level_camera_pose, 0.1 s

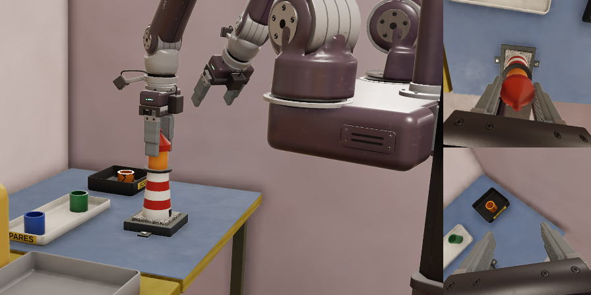R -10 210 1489, -35 76 55, 84 0 54, 78. L -117 294 1313, -1 100 0, 37 0 93, 51. Base. Camera 467, 1 21 98, 100 -5 0
R497552622465576555584500554078 L471573578499600500537500593051 B500500500

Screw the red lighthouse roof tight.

L471573578500600500539500592045
